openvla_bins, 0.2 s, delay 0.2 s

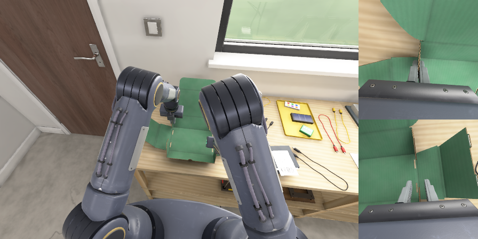R 179 112 795, 7 11 99, 99 11 -9, 28. L -35 10 886, 2 54 84, 99 11 -9, 2. Base. Head 6 52. Camera 766, 0 -61 -79

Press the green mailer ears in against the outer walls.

126 138 126 133 128 128 66 127 129 127 131 129 128 0 128 128 128 128 128
